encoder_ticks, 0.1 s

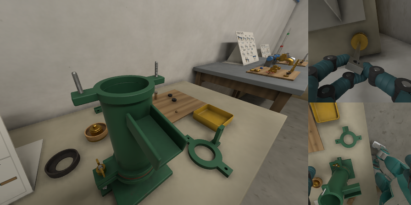R joints 98 72 -54 117 -66 105 44, 362 -197 385, 0 1 -100, -88 -48 -1, 126, tips 0 -75 146, 12 74 147, -12 74 147. L joints 95 103 -120 55 -55 74 74, 304 742 214, -1 0 -100, -37 93 0, 0, tips 0 9 144, 12 -21 147, -12 5 141. Torso joints 480. Base. Head 0 30. Camera 199 0 309, 87 0 -50, 0 -100 0
3164,2867,1431,3379,1294,3240,2545,126,0,-75,146,12,74,147,-12,74,147,3128,3218,687,2677,1417,2887,2889,0,0,9,144,12,-21,147,-12,5,141,480,0,0,2048,2047,2390

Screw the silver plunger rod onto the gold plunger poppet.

3164,2868,1432,3379,1294,3240,2545,126,0,-74,146,12,74,147,-12,74,146,3138,3225,691,2689,1403,2891,2900,0,0,-16,129,12,8,134,-12,15,135,480,0,0,2048,2047,2390
